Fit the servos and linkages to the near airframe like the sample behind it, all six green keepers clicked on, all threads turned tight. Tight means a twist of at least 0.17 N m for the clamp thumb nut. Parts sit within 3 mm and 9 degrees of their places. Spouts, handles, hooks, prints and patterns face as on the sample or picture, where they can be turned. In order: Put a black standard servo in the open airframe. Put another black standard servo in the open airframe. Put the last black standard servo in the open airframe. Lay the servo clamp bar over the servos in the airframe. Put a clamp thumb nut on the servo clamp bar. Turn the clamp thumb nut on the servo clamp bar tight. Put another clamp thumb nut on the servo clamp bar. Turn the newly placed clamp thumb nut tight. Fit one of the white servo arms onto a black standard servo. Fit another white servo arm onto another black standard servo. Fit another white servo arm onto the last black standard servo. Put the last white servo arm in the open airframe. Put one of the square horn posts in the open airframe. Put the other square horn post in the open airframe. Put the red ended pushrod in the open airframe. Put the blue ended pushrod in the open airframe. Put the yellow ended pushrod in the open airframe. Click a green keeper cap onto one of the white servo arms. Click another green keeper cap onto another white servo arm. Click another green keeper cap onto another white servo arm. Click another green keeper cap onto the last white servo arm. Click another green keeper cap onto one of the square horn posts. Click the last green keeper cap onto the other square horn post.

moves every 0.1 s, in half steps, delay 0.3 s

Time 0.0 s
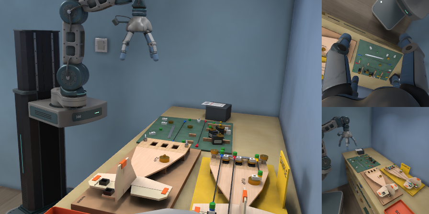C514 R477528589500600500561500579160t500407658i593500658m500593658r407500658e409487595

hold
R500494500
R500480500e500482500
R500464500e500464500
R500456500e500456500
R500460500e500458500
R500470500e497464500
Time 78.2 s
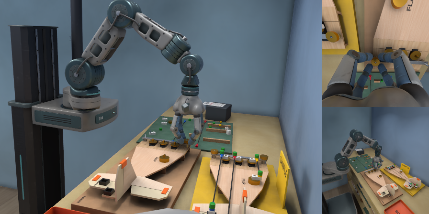C514 R526593519500600500439500579025t500478658i523500657m500522658r477500658e468489536

R500500500500608500500t500503498i496500497m500494497r505500497
R500500500500612500500t500505496i492500495m500488495r510500494
R500500500500612500500t500509495i488500493m500485493r515500492
R500500500500612500500t500508496m500486494r514500493e501498502
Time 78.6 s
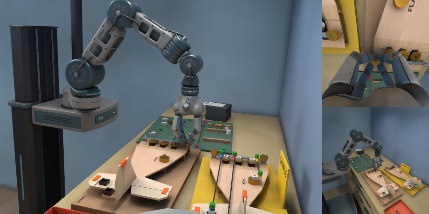C514 R527593519500600500453500588020t500482658i519500659m500521658r481500659e469489536

R500498500500612500500r513500494
R500498500500612500500m500487495
R500498500500612500500
R500498500500612500500
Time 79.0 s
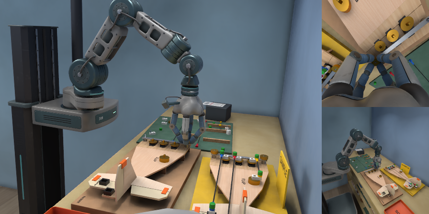C514 R526594519500600500534500594017t500483657i519500657m500519657r482500657e469488537

R502498499500612500500
R502498499500612500500
R502500499500610500500
R502500499500610500500
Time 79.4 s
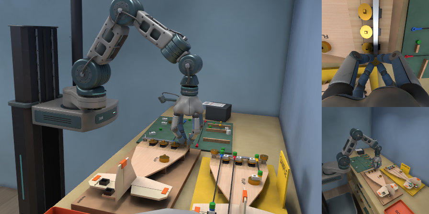C514 R526594519501600500593499538017t500483657i519500657m500519658r482500657e470487538

R502498499500612500500e504498502
R502498499500612500500
R502498499500612500500
R502498499500612500500
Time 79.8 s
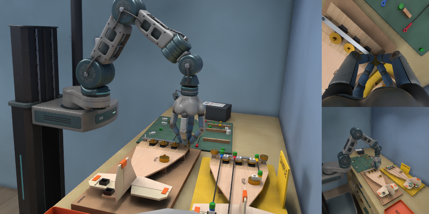C514 R526594519500600500590500457017t500482657i519500657m500519658r482500657e472486540

R500498497500612500500
R500500497500612500500
R500500497500612500500
R500498497500612500500
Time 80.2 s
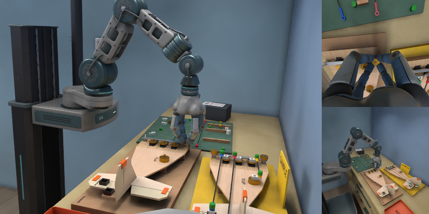C514 R526594519500600500529500404017t500482657i518500657m500519658r482500657e473485541

R500498497500612500500
R500498497500612500500
R500498497499612498500e503500508
R499500498499612498500
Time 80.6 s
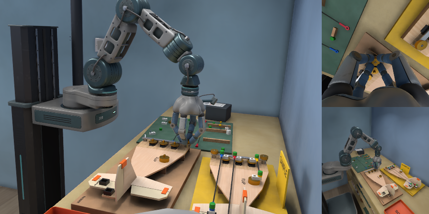C514 R526594519500600500448500415017t500482657i518500657m500519658r482500657e475484544

R499498498500612500500
R500500500501604502500t500506498i491500496m500489495r512500495
R499500498500566500500t500507497i490500495m500488494r513500494
Ri489500495m500487494
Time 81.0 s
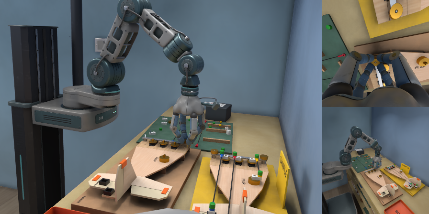C514 R526594519501600500402501481017t500482657i518500657m500519658r481500658e476484546

Ri491500495m500489494r512500494
Ri490500495m500488494r513500494
Rt500506497i492500496m500490495r510500495
R500498500498496501500t500502500i497500499m500497499r503500499
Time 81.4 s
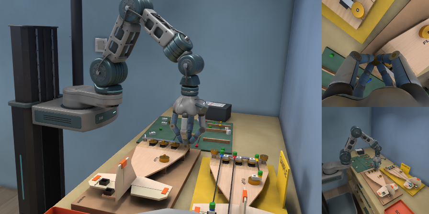C514 R526594519501600500405500531017t500482657i518500657m500518658r482500658e477484547

R500498500498484501500t500499500i501500500m500501500r499500500
R499500498500448500500t500497500i503500500m500503500r497500500
R499500498500410500500t500495500i504500500m500504500r496500500
R500500500500394500500t500496500
R500500500500392500500i501500500
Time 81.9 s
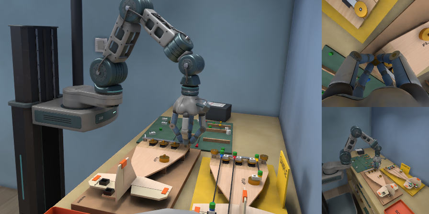C514 R527594519500600500402500522020t500481658i520500657m500520658r480500658e477484548

R500500500500390500500r498500500e489502483
R500500500500390500500i501500500r499500500
R500500500500390500500r500500499
R498500497500392500500r501500499
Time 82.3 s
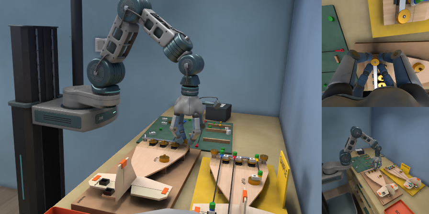C514 R526594519500600500415500447027t500477658i523500657m500523658r477500658e476484546

R500500500501390502500
R500500500500390500500
R501500502500390500500
R498500501500392500500
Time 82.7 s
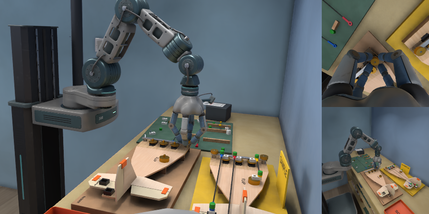C514 R526594519500600500481500402028t500477658i523500657m500524658r477500658e474485543

R500500500500392500500
R500500500500390500500
R500500500501390502500
R500500500501390502500
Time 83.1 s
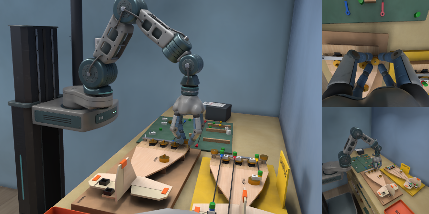C514 R526594519500600500559499419028t500477658i523500657m500524658r477500657e473485541

R500500500500390500500
R500500500500392500500
R500500500500392500500e490508490
R500500500500390500500
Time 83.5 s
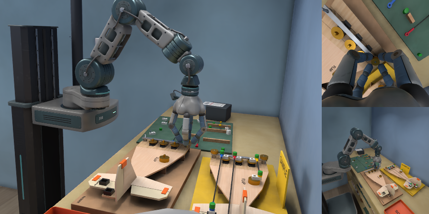C514 R526594519500600500599500489028t500477658i523500657m500524658r477500657e472486539

R499498498500390500500
R500500500500390500500
R500500500500392500500
R500500500500392500500
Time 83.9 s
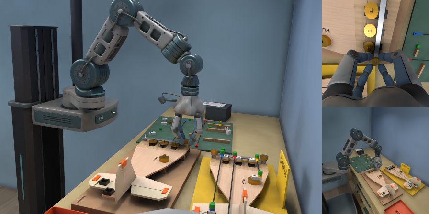C514 R526594519500600500576500565028t500477658i523500657m500524658r477500657e470488538

R500500500500390500500
R501500502500390500500
R500500500500390500500
R500500500500396500500t500505500i495500500m500494500r505500500
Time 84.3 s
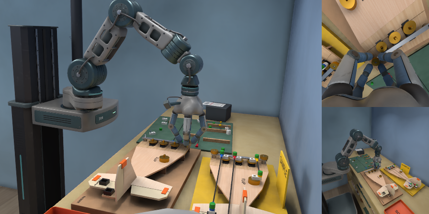C514 R526594519500600500505500600028t500477658i523500657m500524658r477500657e469488537

R500500500500428500500
Rt500505500m500494500r505500500
R499500498500532500500t500503500m500499499r505500500
R499500498500582500500t500503498i496500498m500494497r503500498
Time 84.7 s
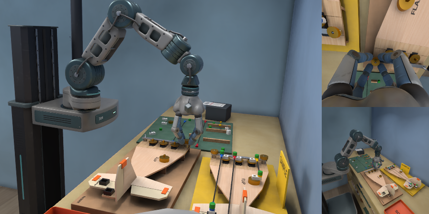C514 R526594519500600500434500575023t500479658i522500657m500521658r478500658e469489536

R500500500500604500500t500505497i492500496m500490495r508500496
R500500500500606500500t500508496i488500495m500486494r512500494
R500498500500606500500i489500495m500486494r513500494e500498500
R500498500500608500500m500487494r512500494
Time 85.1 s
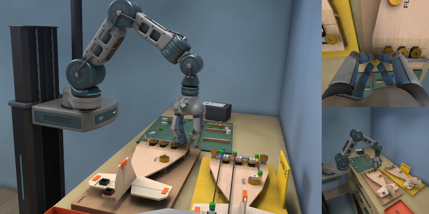C514 R526594519500600500461500592019t500482658i519500657m500520658r481500658e469489536

R500498500499608498500
R500498500500608500500
R502498499500606500500
R502498499500606500500
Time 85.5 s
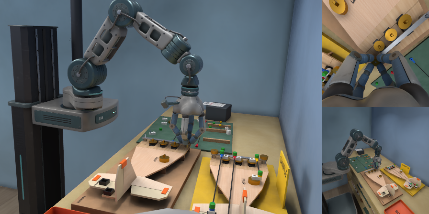C514 R526594519500600500539500592017t500482657i518500657m500519658r482500657e469488537

R502498499500608500500
R502498499500608500500
R502498499500606500500
R502498499500606500500
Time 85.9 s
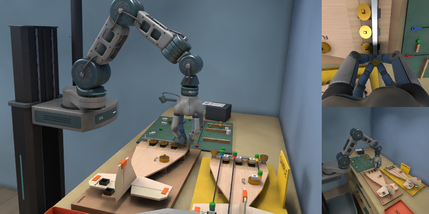C514 R526594519500600500593500536017t500482657i518500657m500519658r482500657e470487538

R502498499500608500500e502498503
R502498499500608500500
R502498499500606500500
R502498499500606500500
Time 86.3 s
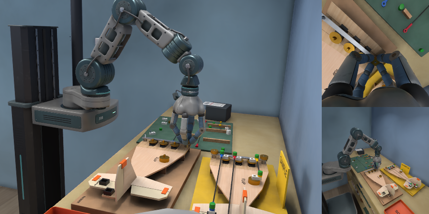C514 R526594519500600500591500458017t500482657i518500657m500518658r482500657e472486539

R502498499499608498500
R500498497497608500500
R502498499500606500500
R502498499500608500500
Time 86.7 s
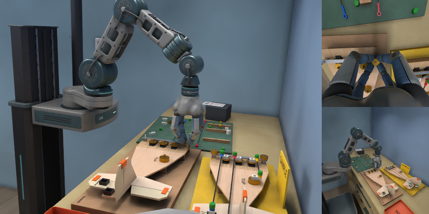C514 R526594519500600501533501406017t500482657i518500657m500518658r482500657e473486541

R500498497500608500500e502498506
R500498497500600500500
R499498498499562498500
R500498500499524498500
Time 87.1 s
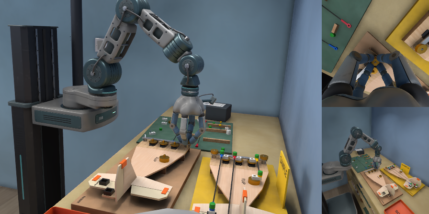C514 R526594519500600500455500410017t500482657i518500657m500518658r482500657e475485543

hold
hold
Rt500506497i492499496m500491496r509499496
Rt500502499i497500499m500497499r503500499
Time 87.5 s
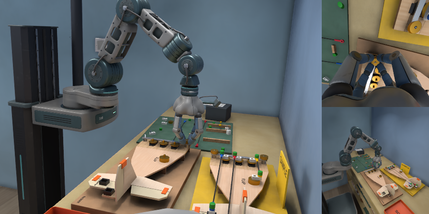C514 R526594519501600500426500433017t500482657i518500657m500518658r482500657e475484544

Rt500499500i501500500m500501500r499500500
Rt500497500i503500500m500503500r497500500
Rt500495500i505500500m500505500r495500500
Rt500494500i506500500m500506500r494500500
Rt500496500i504500500r496500500
Rm500502500r498500500
